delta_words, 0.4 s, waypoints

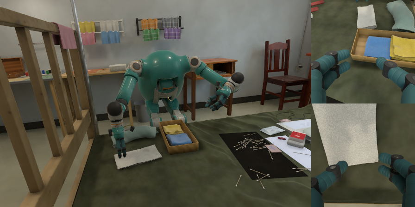R -212 516 778, 1 100 -5, 32 -5 -95, 50, tips 0 -34 145, 12 33 146, -12 33 146. L 295 364 961, -75 61 -28, -28 8 95, 42, tips 0 30 146, 12 -29 147, -12 -29 147. Base. Camera 597, -2 32 95, 100 6 0

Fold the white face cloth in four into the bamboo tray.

R right 37 down 6 away 23 tipaway 2 cw 28 open 14t500493500i500507500m500507500 L right 0 open 1t500500500i500500500m500500500
